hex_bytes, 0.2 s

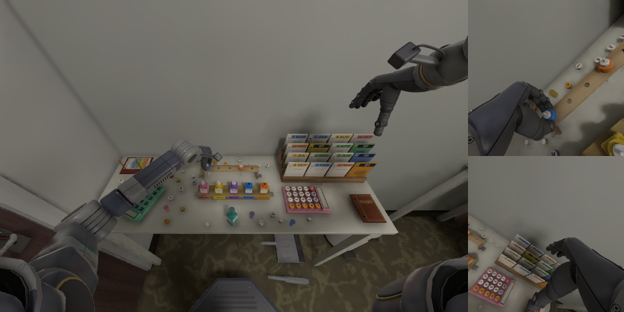R 342 260 371, 0 100 0, 0 0 100, 96, tips 15 -12 123, 21 106 124, 4 106 125, -13 107 122, -28 104 102. L -124 606 488, 0 100 0, -18 0 -98, 20, tips 15 -28 124, 24 -63 126, 6 -64 125, -10 -41 66, -22 -39 59. Base. Head 0 48. Camera 694, 0 74 67, 100 0 0

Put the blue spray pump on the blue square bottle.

8008008008008008000008008008008008008008008008008008008008008008007FC7FE6CF800800800F5180F7BD7ED7FF8197F880B8297FE8008007F38008007E6800800800800800
